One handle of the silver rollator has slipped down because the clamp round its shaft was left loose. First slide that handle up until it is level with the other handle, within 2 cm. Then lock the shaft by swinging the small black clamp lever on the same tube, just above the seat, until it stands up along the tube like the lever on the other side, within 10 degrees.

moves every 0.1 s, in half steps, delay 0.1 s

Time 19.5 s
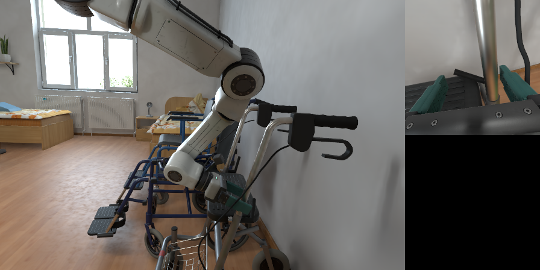C511 R537581418591541494494500400094e519487392

R542516501
R524510500
hold
R500500500
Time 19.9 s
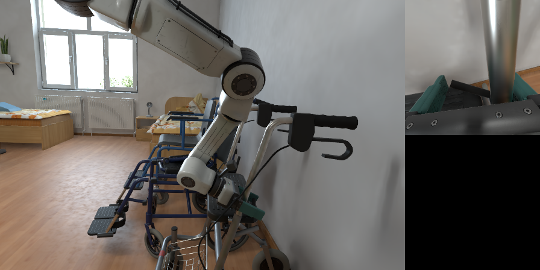C511 R546584418591541494493500400094e519487391

R498500499500502500460
R500500500500502500460
R500500500500500500460
hold
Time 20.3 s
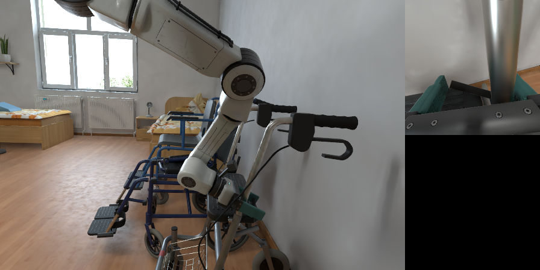C511 R546585418591541493493500400094e519487391

hold
R500498500500500500460
R500498503500500500490
R500498503500500500490
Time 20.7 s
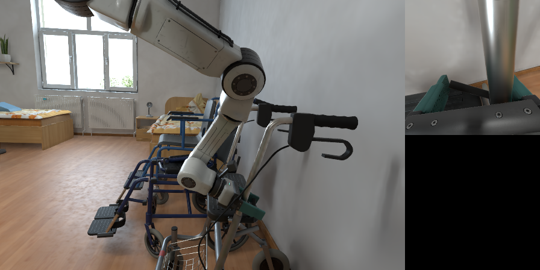C511 R546585417591541494494500400085e520487391

R500494500500502500490
R500474493499506502500
R500452483496512502500
R499442474496518502490
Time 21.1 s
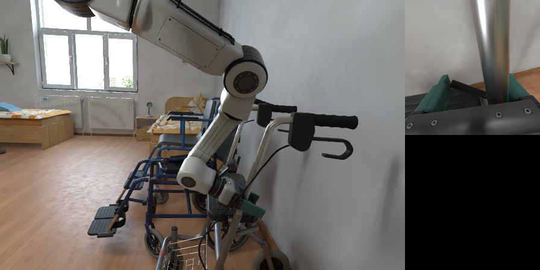C511 R545582417591541496495501400078e520486390

R500452470497518500460
R499472477497512500460
R501490486498508499460
R500498493498506499490
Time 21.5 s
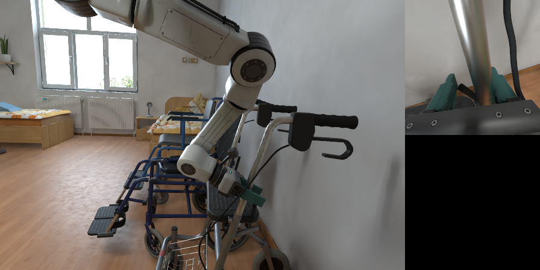C511 R545574413591541489487501401054e523479388

R502500501499504502490
R503502507499502502490
R503500507499504502490
R500500500499504502490
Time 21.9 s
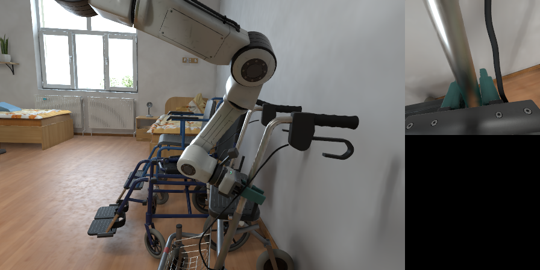C511 R545574412591541488487500401026e524479388

R502500501500504500490
R502500501500504500490
R502500501500504500490
R500500500500500500500
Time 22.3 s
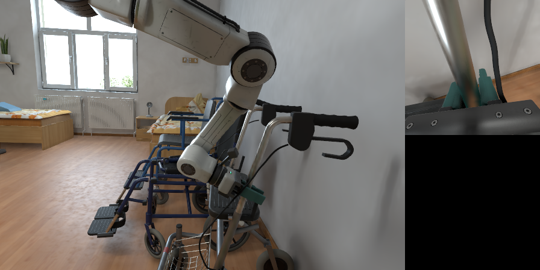C511 R545574412591541488486500401025e524479388

hold
hold
hold
hold
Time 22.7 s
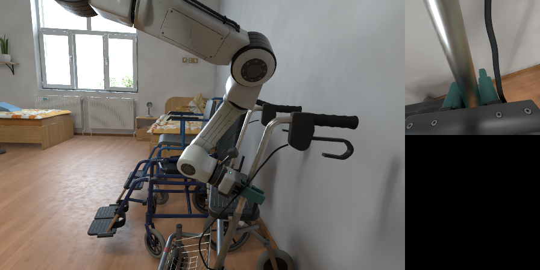C511 R545574412591541488487500401025e524479388

hold
hold
R500500500500502500517
hold
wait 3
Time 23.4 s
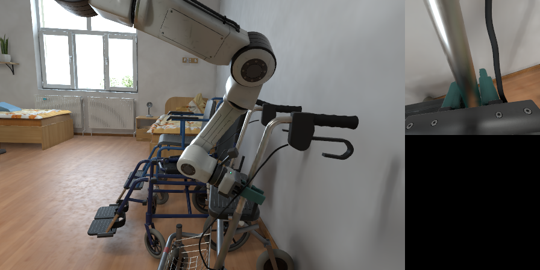C511 R545574412591541488487500401031e524479388

hold
R493496500500500500505
R476488502
R454478506
